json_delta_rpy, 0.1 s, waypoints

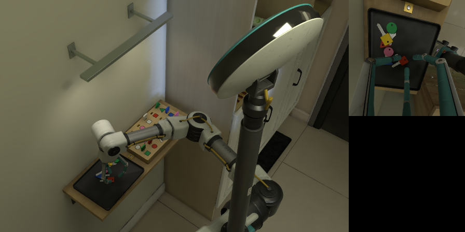R 583 97 37, -3 -4 -100, -100 3 2, 39, tips 0 -26 199, 22 13 200, -22 13 199. Base. Camera -318 538 1514, 51 -43 -74, -62 -78 3

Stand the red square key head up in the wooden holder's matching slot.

{"arm": {"position": {"x": 0.0, "y": 0.0, "z": -11.7}, "rotation": {"roll": 0.0, "pitch": -0.1, "yaw": 0.5}, "thumb": {"thumb_x": 0.0, "thumb_y": 0.3, "thumb_z": 0.7}, "index": {"index_x": 0.4, "index_y": 0.1, "index_z": 0.1}, "middle": {"middle_x": 0.5, "middle_y": -0.6, "middle_z": -0.3}}, "base": {"forward": 0.1, "left": -0.1, "turn_left": 0.0}}
